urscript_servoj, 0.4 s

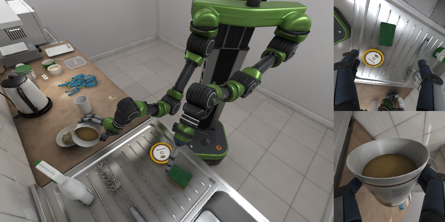R joints 37 36 95 -19 -98 52, 537 -739 160, 4 -96 -28, -27 -28 92, 94, tips 0 -55 145, 12 56 146, -12 56 146. L joints -46 75 41 -13 -68 -162, 659 -340 223, 13 -11 -98, 87 -46 17, 126, tips 0 75 145, 12 -74 146, -12 -74 146. Torso joints 496. Camera 941 -386 765, -67 0 -74, -4 100 3
servoj([0.6459, 0.6216, 1.6621, -0.3313, -1.7187, 0.9057]) # right
rq_move(66) # right
set_thumb([0.000, -0.055, 0.145]) # right
set_index([0.012, 0.056, 0.146]) # right
set_middle([-0.012, 0.056, 0.146]) # right
servoj([-0.8019, 1.3035, 0.7243, -0.2278, -1.1822, -2.8272]) # left
rq_move(0) # left
set_thumb([0.000, 0.075, 0.145]) # left
set_index([0.012, -0.074, 0.146]) # left
set_middle([-0.012, -0.074, 0.146]) # left
set_torso([0.496])

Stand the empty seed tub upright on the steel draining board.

servoj([0.5367, 0.4285, 1.8978, -0.1430, -1.4679, 1.3134]) # right
rq_move(95) # right
set_thumb([0.000, -0.040, 0.146]) # right
set_index([0.012, 0.042, 0.147]) # right
set_middle([-0.012, 0.043, 0.147]) # right
set_index([0.012, -0.075, 0.146]) # left
set_middle([-0.012, -0.075, 0.146]) # left
